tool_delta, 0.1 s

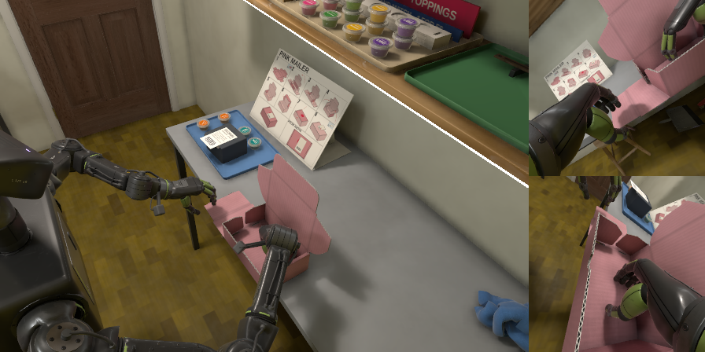R 13 957 699, 3 100 1, -19 -1 98, 50, tips 13 15 124, 21 79 126, 4 81 125, -12 81 121, -27 83 109. L -184 928 859, 37 92 13, -82 39 -41, 42, tips 15 -16 125, 21 -73 126, 4 -73 126, -13 -74 122, -27 -77 109. Base. Camera 1775, 0 68 73, 100 0 0

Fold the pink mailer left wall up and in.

R500497513502500500498t501502500i500500501m500500500r500500500l500500500 L501518500515499496496t500499500i500501500m500501500r500504500l500505500 B500500500
